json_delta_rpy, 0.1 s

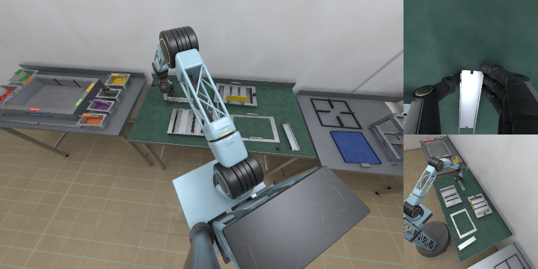R 870 50 23, 0 0 -100, 87 -49 0, 45, tips 0 -33 175, 30 27 176, 0 35 178, -30 34 178. Base. Camera 1 173 836, 46 -23 -86, -44 -90 0

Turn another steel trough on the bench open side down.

{"arm": {"position": {"x": 0.4, "y": -0.4, "z": 4.0}, "grip": 0.19}}
